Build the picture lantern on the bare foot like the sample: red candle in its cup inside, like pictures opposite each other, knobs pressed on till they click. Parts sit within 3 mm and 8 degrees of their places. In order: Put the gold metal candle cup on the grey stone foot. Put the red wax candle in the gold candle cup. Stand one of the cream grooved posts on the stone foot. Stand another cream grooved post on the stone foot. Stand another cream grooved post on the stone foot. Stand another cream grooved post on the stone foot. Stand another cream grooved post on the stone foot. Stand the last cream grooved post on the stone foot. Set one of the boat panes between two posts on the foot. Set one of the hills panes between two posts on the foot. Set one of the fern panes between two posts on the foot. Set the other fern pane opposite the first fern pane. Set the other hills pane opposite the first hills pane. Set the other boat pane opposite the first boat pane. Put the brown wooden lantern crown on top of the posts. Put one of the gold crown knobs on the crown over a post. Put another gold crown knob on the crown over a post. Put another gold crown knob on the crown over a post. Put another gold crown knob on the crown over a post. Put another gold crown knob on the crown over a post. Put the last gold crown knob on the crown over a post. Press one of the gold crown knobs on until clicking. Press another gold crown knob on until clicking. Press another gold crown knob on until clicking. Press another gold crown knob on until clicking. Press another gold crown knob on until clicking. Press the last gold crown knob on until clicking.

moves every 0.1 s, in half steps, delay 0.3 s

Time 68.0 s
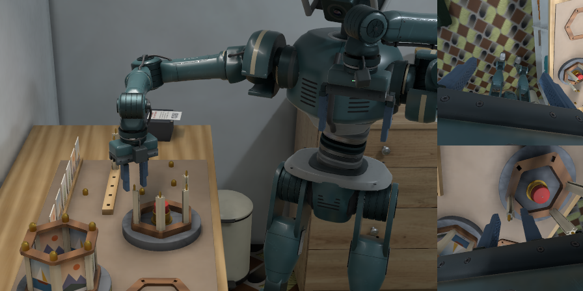C525 R450695608500600500583500556035e452645683 L566627540500600500407500537110e635585570

R473480592503468499500
R472486594503466499500
R472492594500468500500e544436578
R474496595500468500500
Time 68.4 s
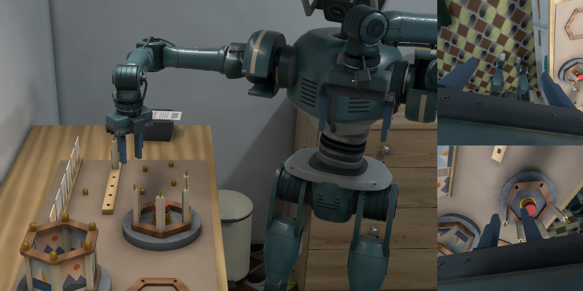C525 R446683622500600500573500569035e454634697 L566627540500600500407500537110e635585570

R474500595500466500500
R472504594500466500500
R472506594500468500500
R472510594500468500500
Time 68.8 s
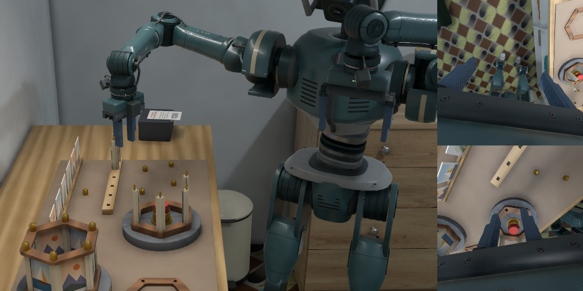C525 R440681642500600500554500584035e463620713 L566627540500600500407500537110e635585570

R472514594500466500500
R473518592500466500500e539494533
R473524592500468500500e534502529
R473530590502468501500e527504525
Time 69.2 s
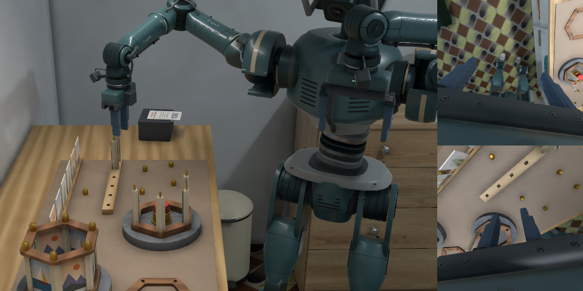C525 R434682663500600500532500595035e474612725 L566627540500600500407500537110e635585570

R475540587502470501500
R478554577500472500500
R483570558500480500500
R492584529502490501500
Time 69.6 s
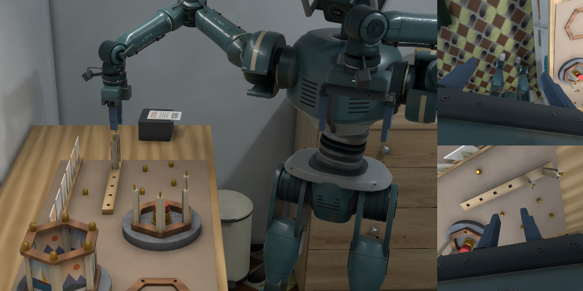C525 R428687683500600500509500600035e482612731 L566627540500600500407500537110e635585570

R497578508
R498556499
R500532500500500500500
hold
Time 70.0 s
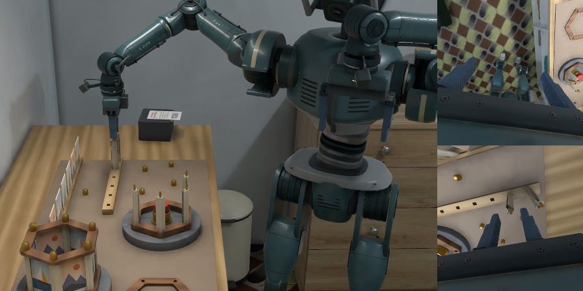C525 R424702695500600500494500600035e482615732 L566627540500600500407500537110e635585570

hold
hold
hold
R500500500500500500475
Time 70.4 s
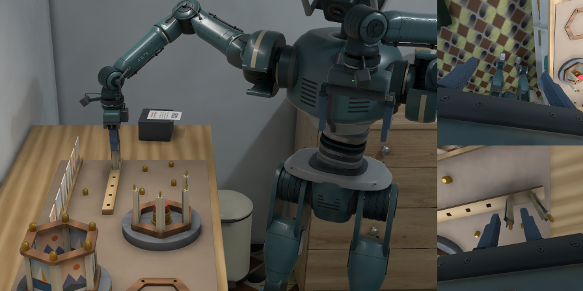C525 R424710695500600500494500600035e479617730 L566627540500600500407500537110e635585570

hold
hold
hold
hold
hold
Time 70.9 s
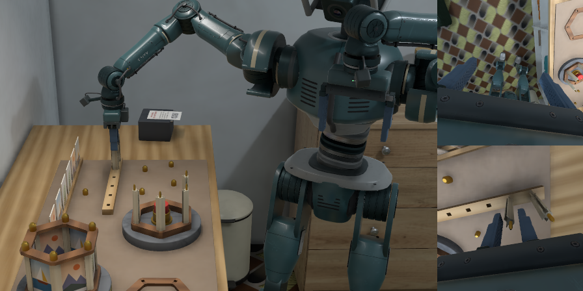C525 R424710695500600500494500600023e479617730 L566627540500600500407500537110e635585570

R500498500500500500496
R500484500500500500505
R501468496e512498509
R510452484
R522444468
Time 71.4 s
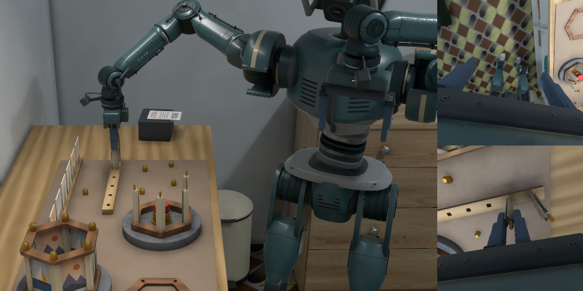C525 R424709695500600500494500600013e479617730 L566627540500600500407500537110e635585570

R539446446
R551456425
R557466414
R560474411e485502488
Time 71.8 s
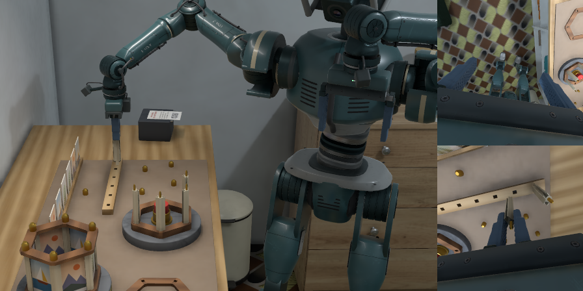C525 R428699690500600500494500600013e482614732 L566627540500600500407500537110e635585570

R561478409
R561482409
R562488408
R561494409
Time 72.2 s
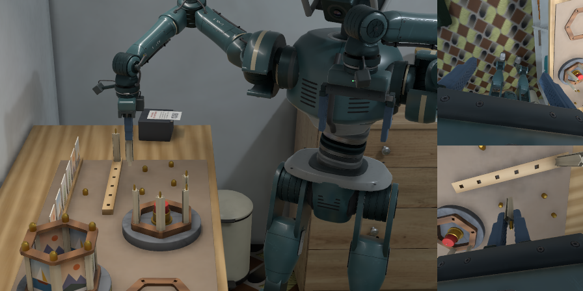C525 R440692672500600500494500600013e481612731 L566627540500600500407500537110e635585570

R563498410
R561504409
R556518416
R547530430
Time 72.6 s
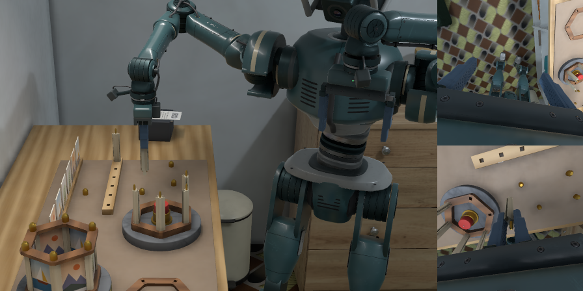C525 R453690653500600500494500600013e473615724 L566627540500600500407500537110e635585570

R528534457
R513532483
R503520497
hold
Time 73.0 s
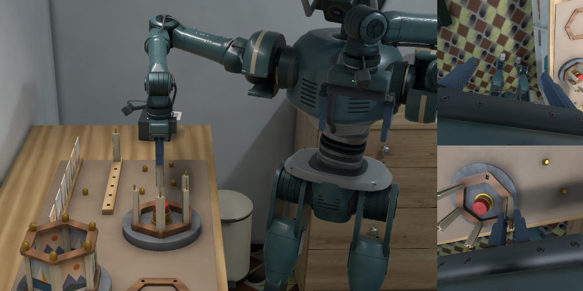C525 R465694636501600500494500600013e461623711 L566627540500600500407500537110e635585570

hold
hold
R500502500
R500506500
R500508500
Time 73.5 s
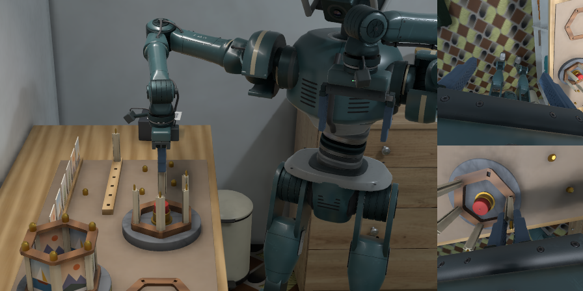C525 R465698635501600500494500600013e460626708 L566627540500600500407500537110e635585570

R500508500
R500510500
R500510500
R500510500
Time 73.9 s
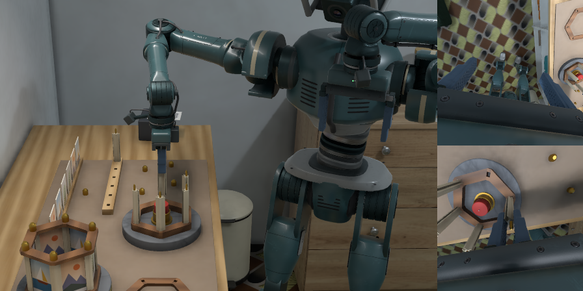C525 R465699635501600500494500600013e460626708 L566627540500600500407500537110e635585570

R500508500
R500508500
R500510500
R500510500
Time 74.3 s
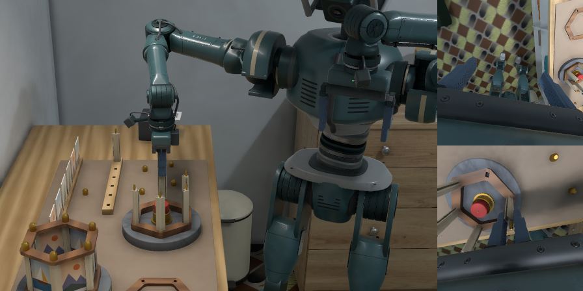C525 R465701635501600500494500600013e459626708 L566627540500600500407500537110e635585570

R500510500
hold
R500502500
hold
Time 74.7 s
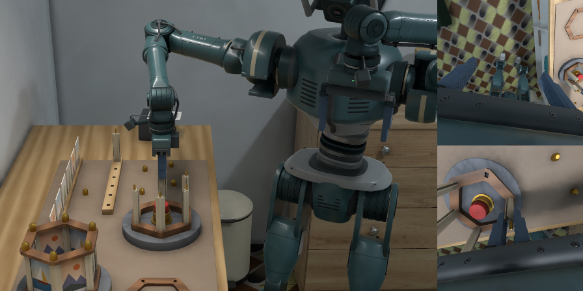C525 R466703635501600500494500600013e459626707 L566627540500600500407500537110e635585570

hold
R500500500502500501522
hold
hold
hold
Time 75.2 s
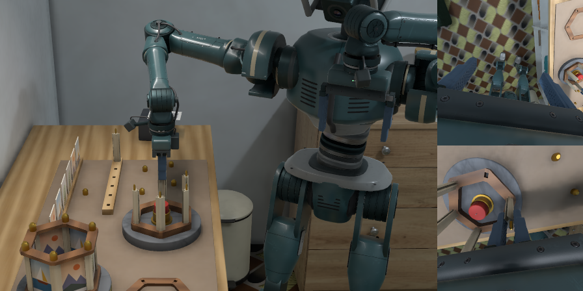C525 R466704635501600500494500600014e459627707 L566627540500600500407500537110e635585570

hold
hold
R500492500
R500480500
R499460502
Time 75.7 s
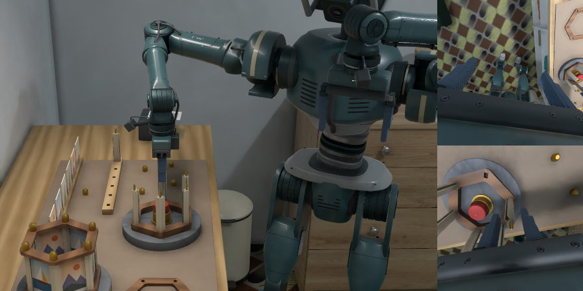C525 R465704635500600501494499600035e459627707 L566627540500600500407500537110e635585570

R499440502
R493434512500514500500e514492526
R483440528500534500500e523482536
R475450544500556500500e533470548
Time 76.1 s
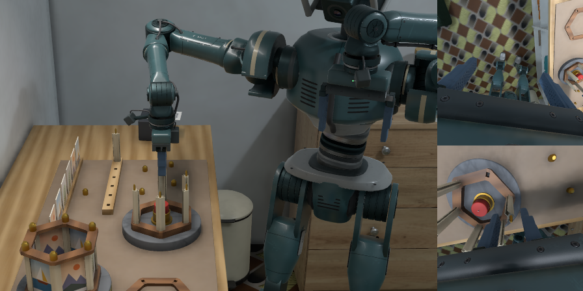C525 R465697635500600501494499600035e459626708 L566627540500600500407500537110e635585570

R468462559500572500500e544464554
R463472565500580500500
R463482567500582500500
R463488567500584500500
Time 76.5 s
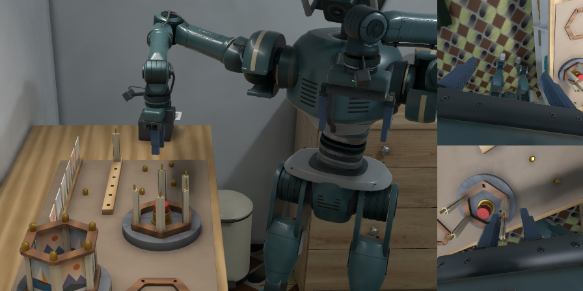C525 R461685642500600500524500597035e464622715 L566627540500600500407500537110e635585570

R463492567500582500500
R463496567500584500500
R461498567500584500500e541482528
R461500567500582500500e536486524
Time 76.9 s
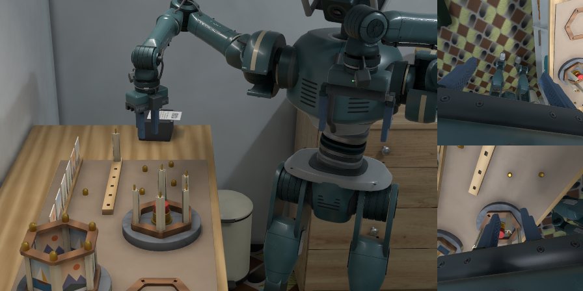C525 R453681656500600500575500566035e475614726 L566627540500600500407500537110e635585570

R463502567500582500500e532486518
R462506569500584500500e527484512
R463508567500584500500e523486508
R463510567502582501500e519488507
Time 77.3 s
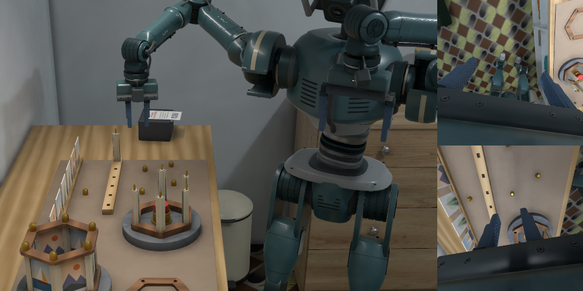C525 R445681671500600500599500510035e484610732 L566627540500600500407500537110e635585570

R463512567502582501500
R463516565500582500500
R461520567500582500500
R463528567500582500500
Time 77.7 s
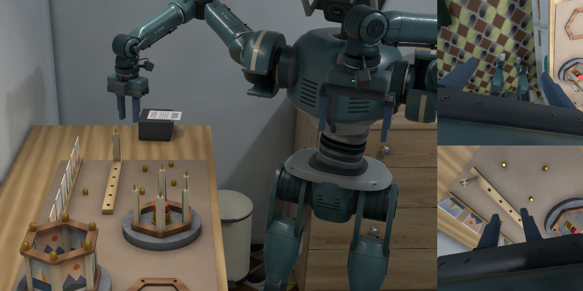C525 R437683685500600500587500450035e489606734 L566627540500600500407500537110e635585570

R463536565502582501500e491506497
R466544558502574501500e486514497
R473552545500558500500
R483562530500536500500
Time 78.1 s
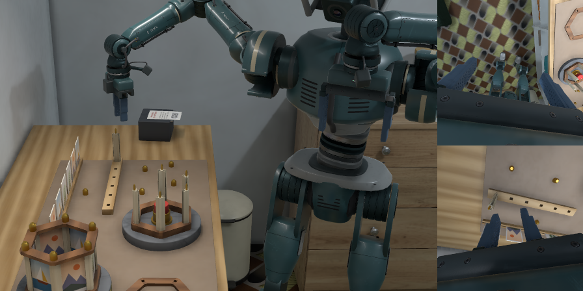C525 R428688700500600500542500409035e490605734 L566627540500600500407500537110e635585570

R493572514502516501500
R499568502
R501552498
R500530500
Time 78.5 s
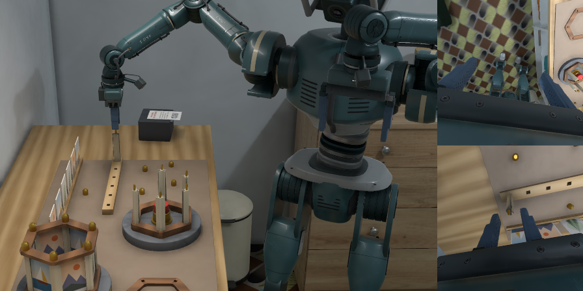C525 R423700709500600500506500400035e486609733 L566627540500600500407500537110e635585570

R500512500
hold
hold
R500500500500500500475
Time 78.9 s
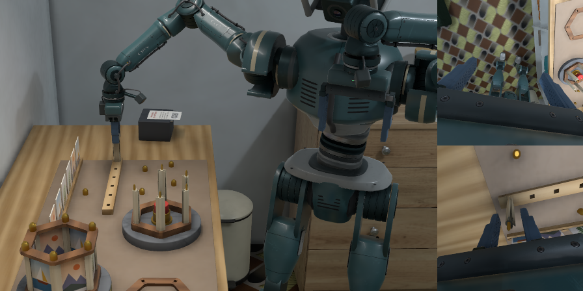C525 R424710709500600501506501400035e481612731 L566627540500600500407500537110e635585570

hold
hold
hold
hold
hold
